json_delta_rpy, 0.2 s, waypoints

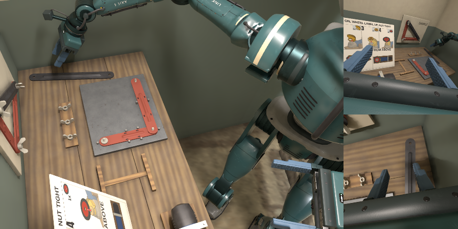R 322 -804 933, 47 -31 -83, -55 -83 0, 50. L 400 -17 1139, 44 -89 -9, -90 -44 4, 110. Base. Camera 738 -83 1679, -52 -30 -80, -60 79 9

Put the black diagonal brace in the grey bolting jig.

{"right": {"position": {"x": -3.3, "y": 0.0, "z": -7.9}}, "left": {"position": {"x": 0.1, "y": 0.0, "z": -0.1}}, "base": {"forward": 0.5, "left": 0.2, "turn_left": 0.0}}
